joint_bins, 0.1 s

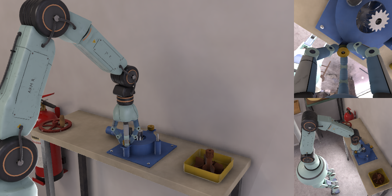R joints 10 11 116 1 47 71, 403 -69 68, 0 0 -100, 15 -99 0, 22, tips 0 -19 146, 18 8 146, -15 11 146. Torso joints 296. Base. Camera -453 -739 606, 78 53 -32, 56 -83 0

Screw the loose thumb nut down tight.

128 127 129 128 127 148 12 128 128 128 128 129 128 128 128 128 128 128 128 128
